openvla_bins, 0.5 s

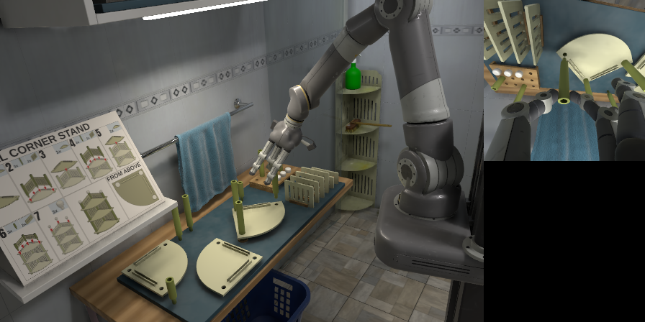R 116 11 1376, -28 75 59, -54 39 -75, 17, tips 0 -22 175, 30 94 177, 0 18 177, -30 102 174. Base. Camera 802, -9 -90 -42

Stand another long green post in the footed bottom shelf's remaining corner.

130 144 135 128 128 128 3 128 128 128 128 128 128 128 128 128 128 128 128 128 128 128
